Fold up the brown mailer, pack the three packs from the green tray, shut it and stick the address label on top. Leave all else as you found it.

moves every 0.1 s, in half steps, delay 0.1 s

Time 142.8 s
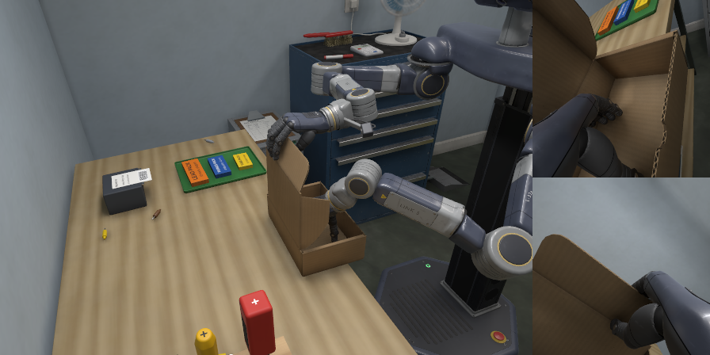C533 R500612442432570478434428477002t515537623i521552623m505554623r487555621l472559609e541602538 L522668437499600499586500450088t515505624i521402626m504401625r488401622l473403606e606639383

R531474514479488523500i500496499m500498500r500498500l500499500e505514537
R540468518479484519500t502518493r500498500e509510545 Le494498504
R544472519479482517500t502519493i499495498m500498500e510520546
R532488516479482519500i499494498e512532547
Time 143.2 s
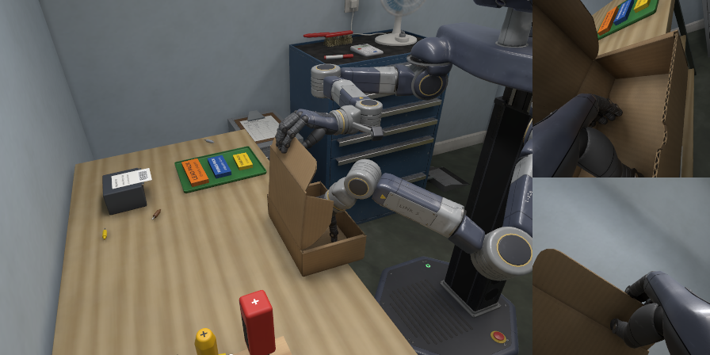C533 R507608444425554462448416482001t515537624i521553624m504553624r487553622l472559609e543605547 L521668437499600499586500449088t515505624i521402626m504402625r488401622l473403606e606639383

R521504511481482524500i499493497e515544546 Lm500506502
R511514509482482525500e517546540
R508520508484484526500i500491496e518548534 Lm500505502
R504530506486488527500t503517494e517552521
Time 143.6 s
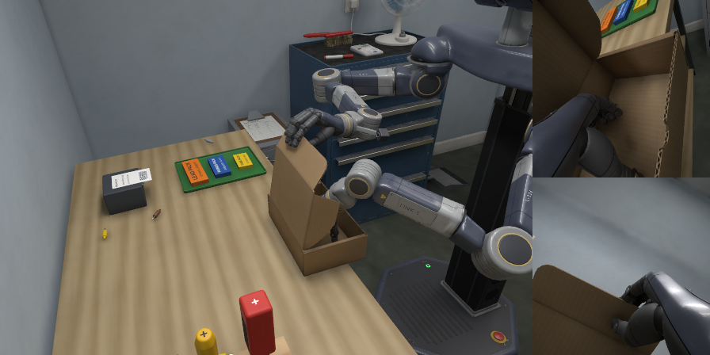C533 R511608446425536445465407488001t515538623i521555624m504553624r487552622l472559609e546614555 L522668437499600499586500449088t515505624i521402626m504402625r488401622l473403606e606639383

R500538504489494526500e512544507 Lm500505502
R496544500492498523500t502514495i499488496m501496498r501497499l500499500
R493548497495500522500t501508497i499490497m501496498r501497499
R494550499495500515500t499500500i499495499m500497499r500498499
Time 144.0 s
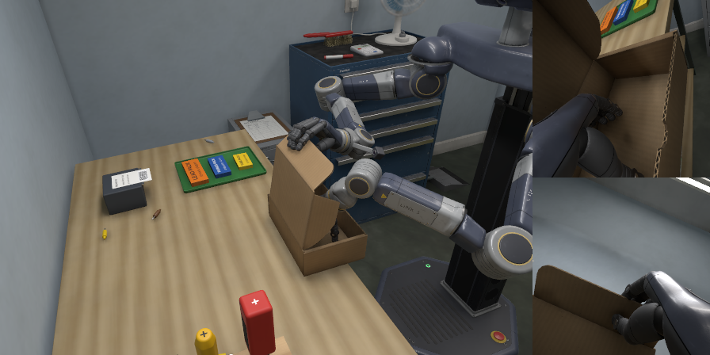C533 R513613446422516439484401495000t517545622i522558625m504556625r487555623l472559609e548623556 L522668437500600499586500449088t515505624i521402626m504402625r488401622l473403606e606639383

R495550502499500508500t499496501i500499499m499498499r500498499l500501500
R491546500t499496500i500502499m499499499r500498499l500503500
R487544499501500498500t500499500i500500499m500497499r501495498l500501500
R486542498t500499500i500501500m501497498r501495498l500502500 Lm500505502
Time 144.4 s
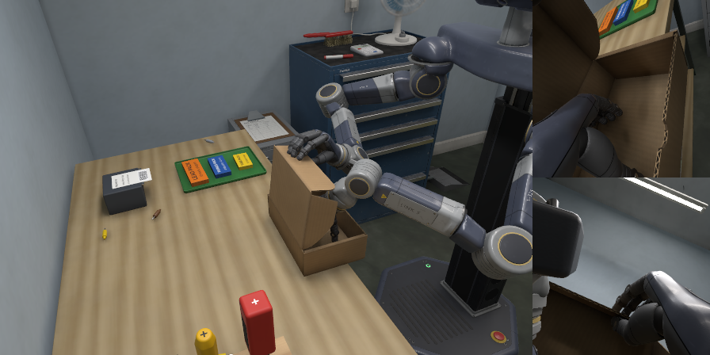C533 R512620446422508438492400497006t515539623i522558625m503561627r486562624l472560609e549627555 L522668437499600499586500449088t515505624i521402626m504402625r488401622l473403606e606639383

R486542498t500496500i500505500m501498497r501496497l500505500
R488536497t500491501i499509501m501500497r501502497
R494526499501502492500i499507500m501495495r501498497l500505500
R511500505503502488500t500491501i499505500m500502497r501502496l500506500
